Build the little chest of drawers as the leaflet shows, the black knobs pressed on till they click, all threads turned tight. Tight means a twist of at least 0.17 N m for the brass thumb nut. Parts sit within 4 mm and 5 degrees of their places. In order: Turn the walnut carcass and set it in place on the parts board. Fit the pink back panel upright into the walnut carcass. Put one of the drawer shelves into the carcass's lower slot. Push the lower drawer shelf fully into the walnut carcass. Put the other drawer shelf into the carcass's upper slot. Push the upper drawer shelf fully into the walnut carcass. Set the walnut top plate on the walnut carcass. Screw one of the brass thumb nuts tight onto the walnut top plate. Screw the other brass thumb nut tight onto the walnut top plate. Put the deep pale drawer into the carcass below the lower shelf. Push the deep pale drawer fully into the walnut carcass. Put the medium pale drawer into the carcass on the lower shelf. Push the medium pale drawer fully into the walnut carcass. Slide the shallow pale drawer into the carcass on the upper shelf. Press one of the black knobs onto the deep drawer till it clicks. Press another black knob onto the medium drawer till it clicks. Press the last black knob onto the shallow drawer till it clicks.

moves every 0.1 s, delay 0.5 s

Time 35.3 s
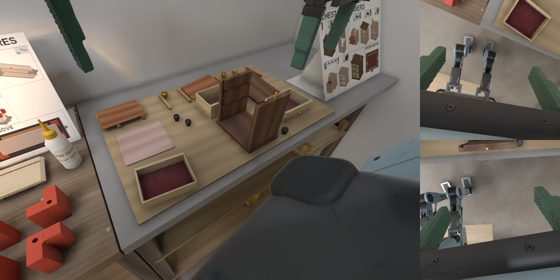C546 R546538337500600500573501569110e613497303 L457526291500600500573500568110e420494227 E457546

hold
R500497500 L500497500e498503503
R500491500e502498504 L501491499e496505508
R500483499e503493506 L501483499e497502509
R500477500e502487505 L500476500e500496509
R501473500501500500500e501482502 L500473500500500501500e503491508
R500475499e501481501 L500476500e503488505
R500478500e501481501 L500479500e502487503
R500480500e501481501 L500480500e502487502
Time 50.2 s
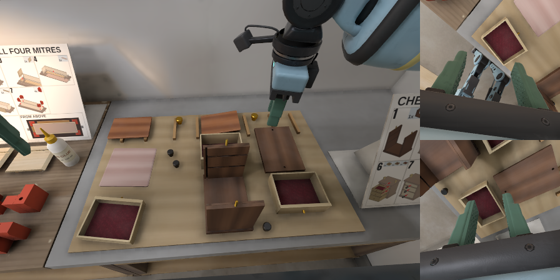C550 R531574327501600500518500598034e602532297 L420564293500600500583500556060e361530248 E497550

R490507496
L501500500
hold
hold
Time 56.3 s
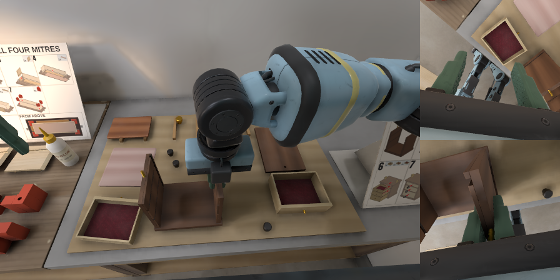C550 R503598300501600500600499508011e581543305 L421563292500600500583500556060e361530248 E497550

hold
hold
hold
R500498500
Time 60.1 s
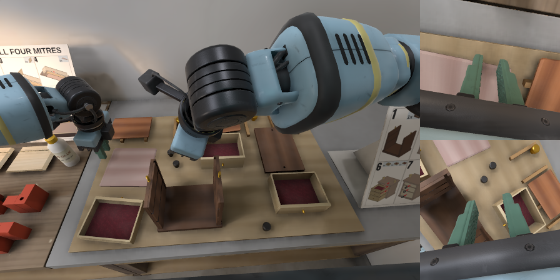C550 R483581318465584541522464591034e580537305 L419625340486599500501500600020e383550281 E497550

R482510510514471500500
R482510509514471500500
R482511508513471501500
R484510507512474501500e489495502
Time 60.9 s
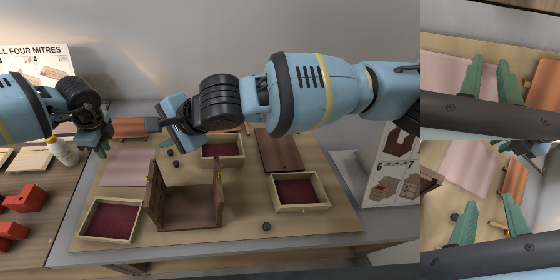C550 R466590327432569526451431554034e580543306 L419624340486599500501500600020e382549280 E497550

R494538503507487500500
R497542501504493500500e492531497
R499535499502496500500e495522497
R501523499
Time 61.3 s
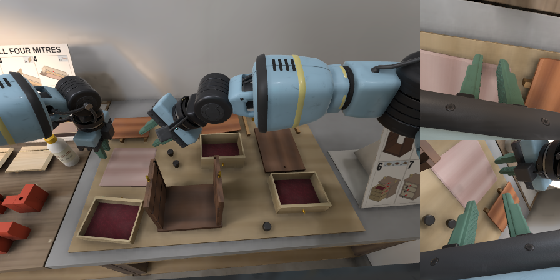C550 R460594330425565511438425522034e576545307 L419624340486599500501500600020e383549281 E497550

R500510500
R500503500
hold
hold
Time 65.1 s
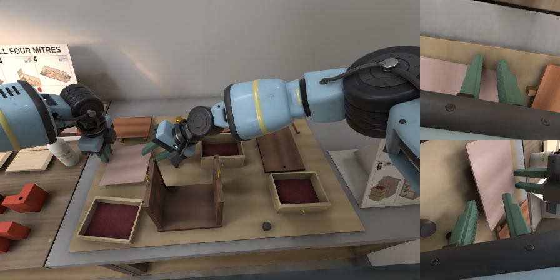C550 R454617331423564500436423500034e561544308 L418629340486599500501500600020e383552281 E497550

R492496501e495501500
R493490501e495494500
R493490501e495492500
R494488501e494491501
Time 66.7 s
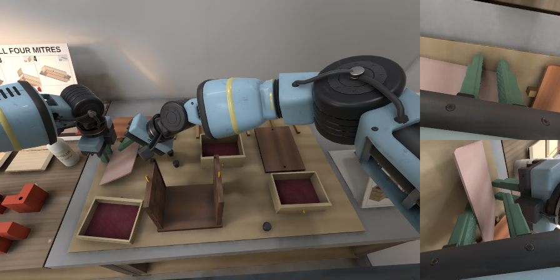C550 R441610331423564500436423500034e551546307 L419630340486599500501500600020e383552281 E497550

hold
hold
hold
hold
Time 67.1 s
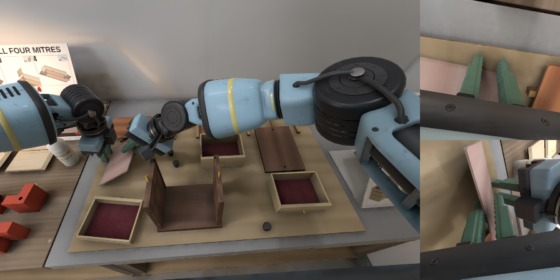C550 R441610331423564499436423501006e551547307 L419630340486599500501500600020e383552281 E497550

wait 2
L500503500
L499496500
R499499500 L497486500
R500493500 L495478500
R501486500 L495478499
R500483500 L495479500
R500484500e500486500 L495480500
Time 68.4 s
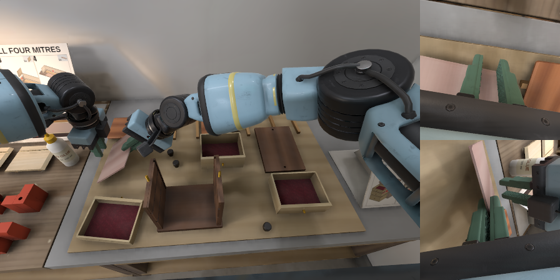C550 R441606331423564500436423501004e551545307 L417621340486599500501500600020e381549279 E497550

hold
R504495506498504498500 L500491499
R509488513495509495500 L500481496
R516479522492516492500 L500472483500499498500e487485486
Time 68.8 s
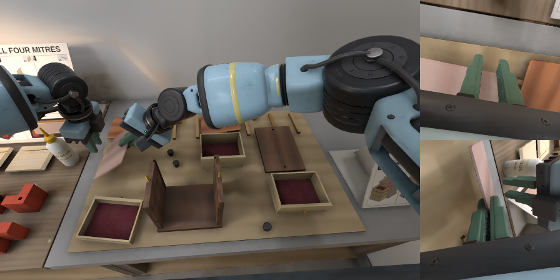C550 R441603331423564499436423501003e551540306 L416617340487599500501500600020e380546278 E497550

R521474529490522489500e496463493 L500468469500498497500e480484478
R524471531489524487500e496467492 L499465462500498497500e477485472
R525472528488525487500e494471491 L499466459500498497500
R525470521488525488500e494471490 L500464459500499496500
R525474511488523488500e494476491 L500466458499499496500
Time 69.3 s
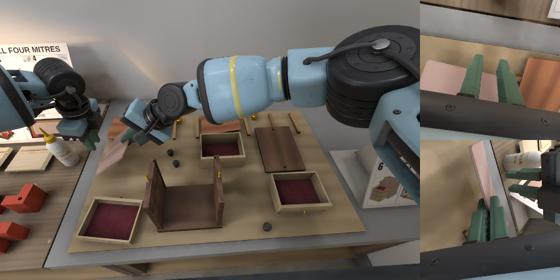C550 R443600333426567502434426508003e551536306 L416612339486599500501500600020e379545277 E497550

R524474501489522488500e497476490 L500465459499498497500
R523475491490521489500e500476490 L500465459499498497500
R523476480490520490500e505474489 L500465459500498496500
R523477470490520490500e509475489 L500467461500498496500
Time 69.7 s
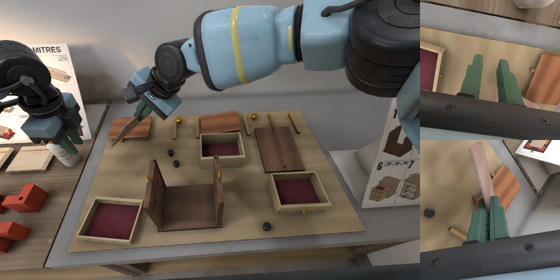C550 R453589346442580513431442543003e549521303 L415598325491600501498499600020e370539266 E497550

R522477463491519490500e511476488 L500474470
R522479458491518490500e513479489 L500483480499499499500
R522479456490518491500e514482491 L500492490
R522478456490518491500e515488494 L500498497499500499500
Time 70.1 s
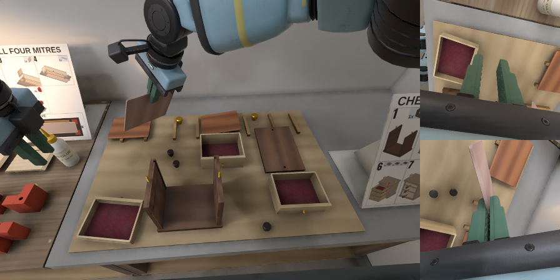C550 R463578347462591516442464573003e548511299 L415583307496600501496499600020e362535253 E497550

R522479456490517491500e515496499
R520481459490516491500e514501502 L500500500
R514491472493511494500e509505504
R507502485496506497500e505507505
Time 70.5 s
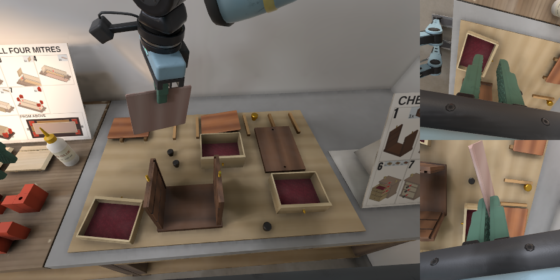C550 R474568332481597512462482591003e553500293 L415571293500600501494499600020e359534243 E497550

R503505494
hold
hold
R499500499
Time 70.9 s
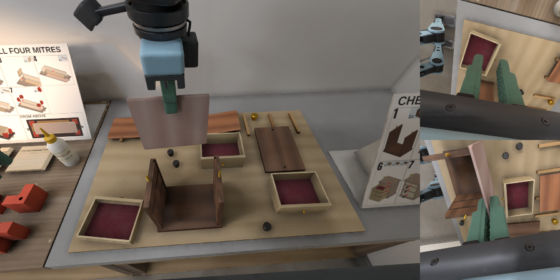C550 R483558314496600502487498599003e560496292 L415571293501600501494499600020e358534243 E497550

hold
R500504500501500499500
R501507501
R501508501501500499500
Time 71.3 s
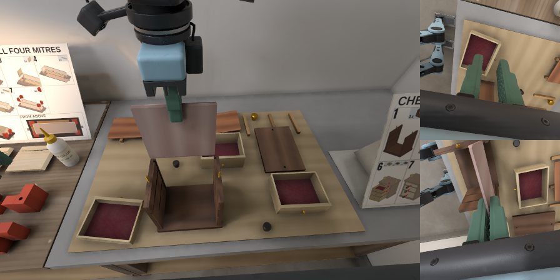C550 R485559310499600498492502600003e561498293 L415571292501600500494500600020e359534243 E497550

R501506500
R500504500
hold
R500500500
hold
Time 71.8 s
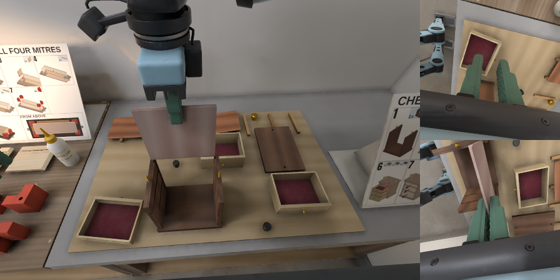C550 R485560310500600499492501600003e561498293 L415571292501600500494500600020e359534243 E497550

hold
R500502500500501500500
R501504500
R501506500
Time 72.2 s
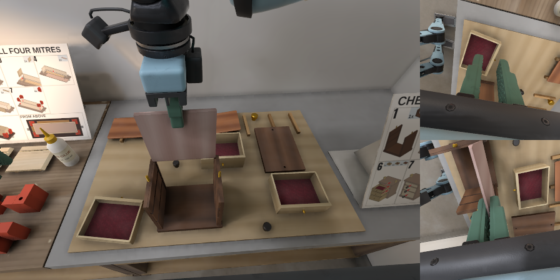C550 R486562310500600500492500600003e561499294 L415571292501600500494500600020e359534243 E497550

R501505501
hold
R500501500
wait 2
R500505500
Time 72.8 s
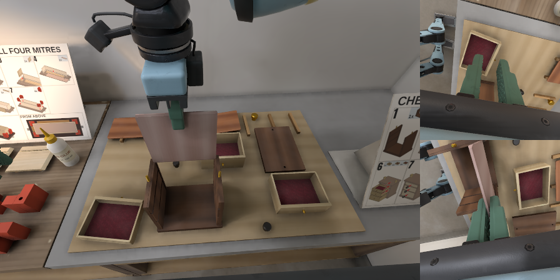C550 R486564310501600500493500600003e561500294 L415571292501600500494500600020e359534243 E497550

R500511500
R500519500
R500524500e499507504
R500528500e498509505
R500529500e498511506
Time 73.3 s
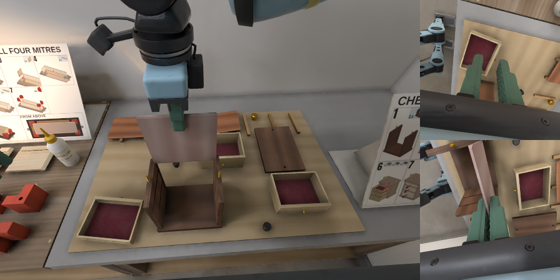C550 R486565311500600500493500600003e561500294 L415571292501600500494500600020e359534243 E497550

R500529500e497510505
R500529499
R500528499
R500528500
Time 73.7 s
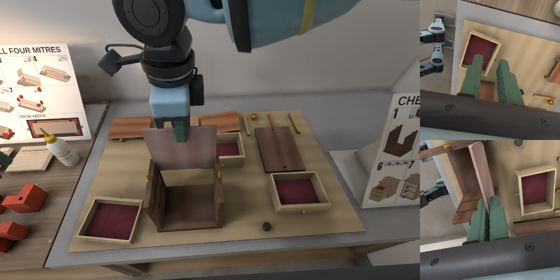C550 R486574311500600500493500600003e561503296 L415571292501600500494500600020e359534243 E497550

R500525500
R500521499e498507503
R500515500
R500509500
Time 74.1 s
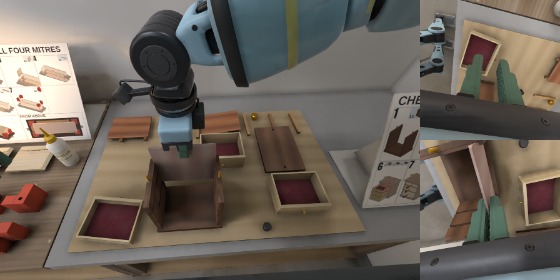C550 R486586310500600500493500600003e559507298 L415571292501600500494500600020e359534243 E497550

R500504500
hold
R500502500500500500500
hold
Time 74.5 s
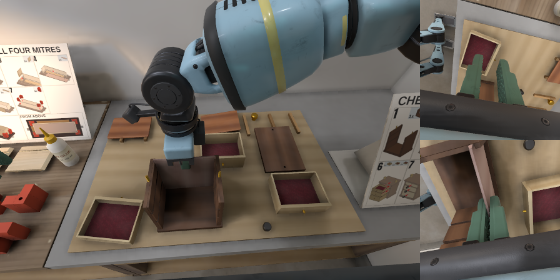C550 R486597311500600500493500600003e557513301 L415571293501600501494500600020e359534243 E497550

R500500500
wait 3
R500500500500500500521 L501505508500500500540
R500499500 L503510519500500500540
R500494500 L506518532500500500540
R499486500 L508524542500500500540
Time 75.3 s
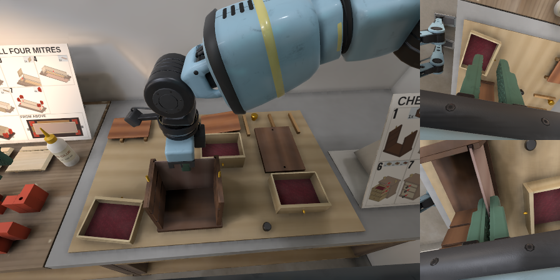C550 R486598311500600500493500600003e557514301 L415571293501600500494500600020e359534243 E497550

R499474500 L509527547500500501540
R502465500e508483493 L509528549500500501540e518502537
R512463499e517480491 L509528549e521503535
R525468497e528482491 L509528549e522506534
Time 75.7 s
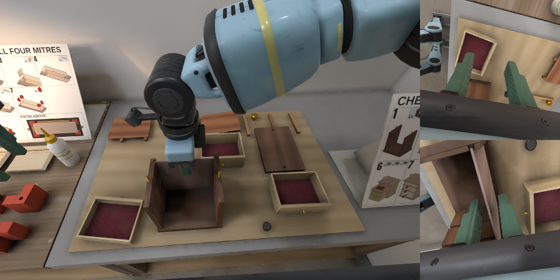C550 R486598311500600500493500600024e557514301 L416574298501600500494500600049e360534246 E497550

R539479495e541486491 L510528549e525509534
R551490494e550491490 L510527549e527510533
R556494494e554495487 L510527549e530511532
R556495493e554498484 L509528549e534513532
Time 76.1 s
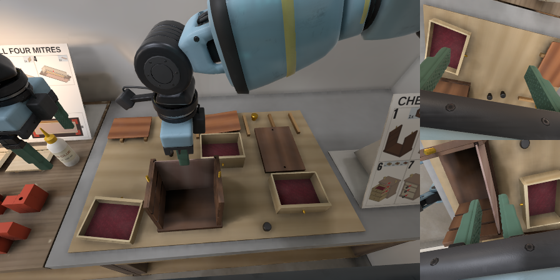C550 R487586310500600500493500600024e559509299 L420586319500600499494501600106e367535260 E497550

R555494493e554501480 L509528549e539514530
R554495493e555509480 L510527547
R550495494e550518482 L509525542
R545496495e543516481 L507522537
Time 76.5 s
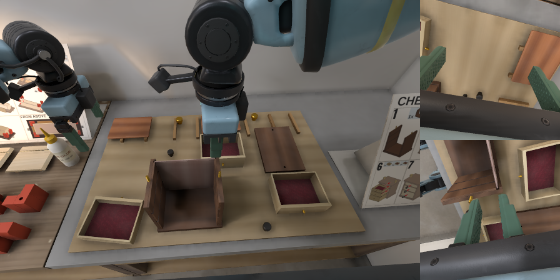C550 R505578308500600500493500600024e576503295 L424598340500600499494501600110e378538276 E497550

R544496495 L505521529
R548494494e543521473 L503520517
R553495492 L501518506
R556495493 L500509501
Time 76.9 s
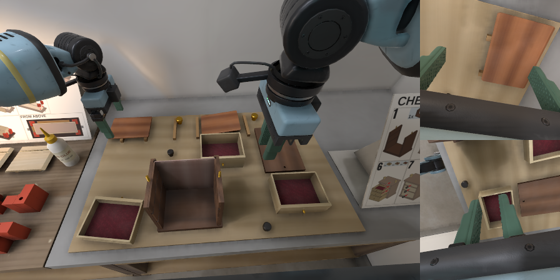C550 R529575305499600500493500600024e600504287 L428610360500600499494501600110e395545289 E497550

R550494494e534527466
R537496495499501499500e523523476
R522498498 L500500501
R509499500
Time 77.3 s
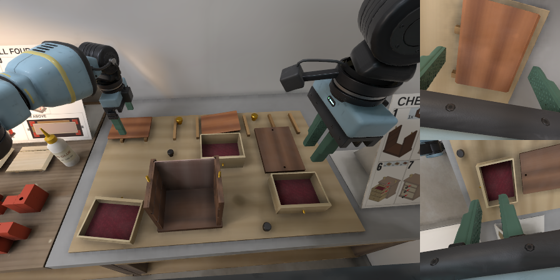C550 R549573303500600500493500600024e619512277 L430619370500600500494500600110e411551297 E497550

hold
hold
L500504500
L500508500
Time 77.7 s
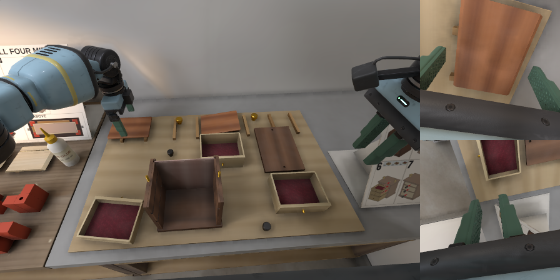C550 R568571301500600500494500600024e634524262 L430620371500600500494500600110e411553297 E497550

L501513500499501499500
L501515500
L500514500500500500500
L499511500
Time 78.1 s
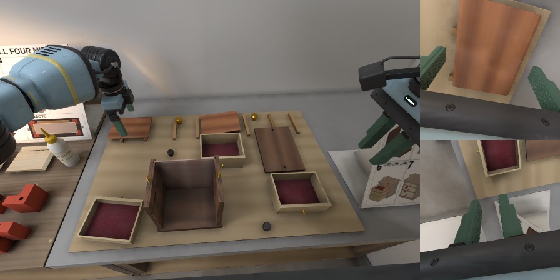C550 R570571301500600500494500600024e636525261 L430621371500600500494500600110e412553297 E497550

hold
L500502500
L501500500500500500485
L500500500
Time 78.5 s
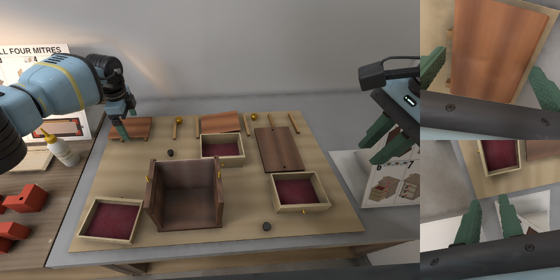C550 R570571301500600500494500600024e635525261 L430626371501600499495501600110e414556297 E497550

hold
hold
hold
L500500500500500500496
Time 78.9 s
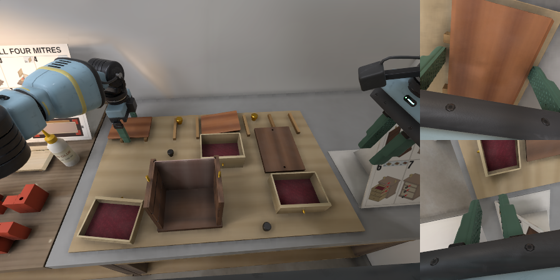C550 R570571301500600500494500600024e635525261 L430629371500600500494500600110e414557297 E497550

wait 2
L501490500
L501479500
L500463500
L499453499
L500447499
L502448497
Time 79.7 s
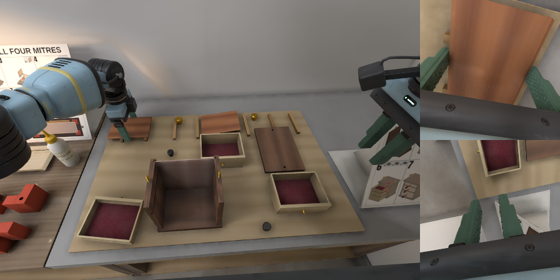C550 R570571301500600500494500600024e635525261 L430629371500600500494500600099e415557297 E497550

R501500500 L504453493
L507460488
L511468481
L515474475
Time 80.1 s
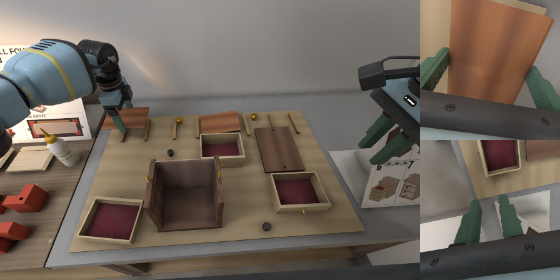C550 R570571301500600500494500600024e635525261 L430614371500600500494500600099e411549297 E497550

L519482468
L523489462
L525495458
L527499455e484493489
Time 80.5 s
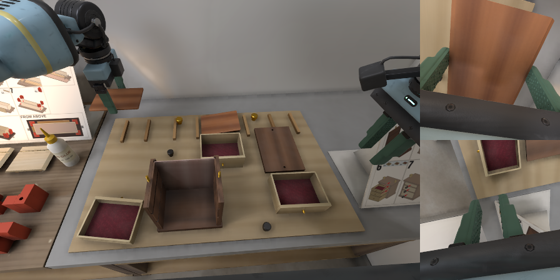C550 R570571301500600500494500600024e635525261 L432594368500600500494500600099e406539295 E497550

L529501453
L529501453
L529501453500500500500
L529500453
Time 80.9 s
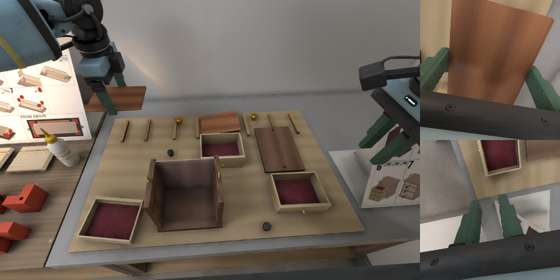C550 R570571301500600500494500600024e636525261 L440585354500600500494500600099e397534290 E497550

L529500453
L529501453e506494503
L529501453e510492505
L529501452e513493507
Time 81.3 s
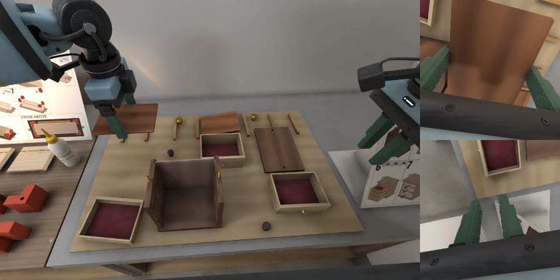C550 R570571301500600500494500600024e636525261 L452585334500600500494500600099e391532286 E497550

L529500453e518492509
L529500453
L529500453
L529501453
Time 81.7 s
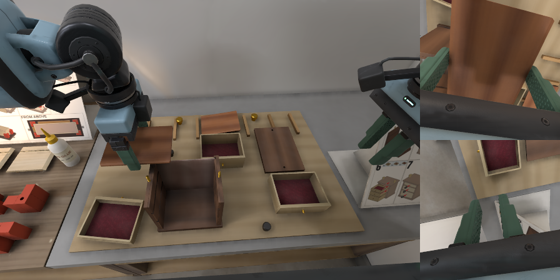C550 R570571301500600500494500600024e636525261 L464585313500600501494499600099e392530286 E497550

R500500500 L526506458
L522513465
Re500500500 L514527477e524509510
L507539489e516517508
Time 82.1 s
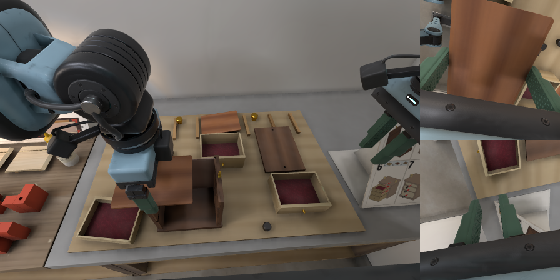C550 R570570301500600500494500600024e636525261 L476585292500600501494499600099e399526290 E497550

L502536497e507520506
L500525499
L500512500
L500504500
